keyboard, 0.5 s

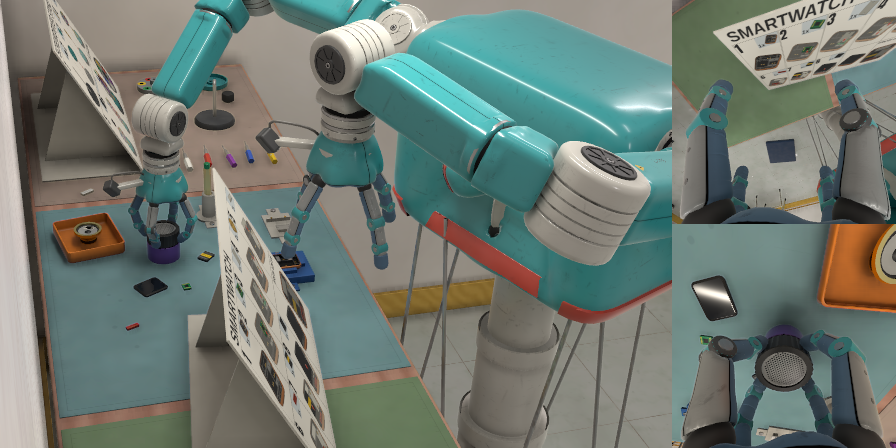R -243 944 1550, 0 100 -1, 24 1 97, 48, tips 0 -31 122, 31 0 122, 0 31 122, -31 0 122. L 39 626 1051, 0 100 0, -61 0 79, 126, tips 0 73 123, 73 0 123, 0 -73 123, -73 0 123. Base. Camera 991, 3 51 86, 100 -5 0

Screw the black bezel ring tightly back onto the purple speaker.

R> a2 r12 s1 q1 z3 thumb 0 -23 8 index 32 0 13 middle 0 32 14 ring -32 0 13
